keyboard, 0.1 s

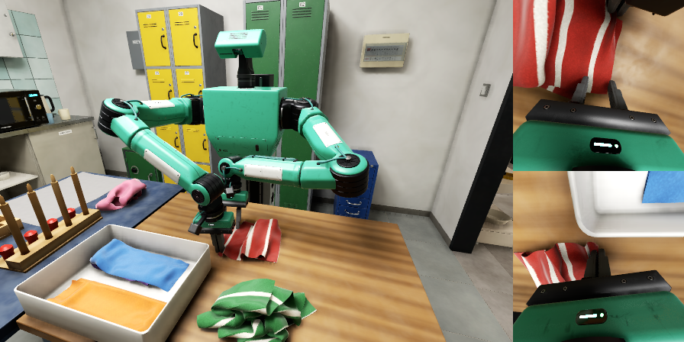R -115 502 604, 10 99 5, -99 9 15, 3. L -92 499 725, -3 98 -19, -99 -1 14, 38. Base. Camera 516, 0 38 93, 100 0 0

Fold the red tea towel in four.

R> z3 L> a1 x5
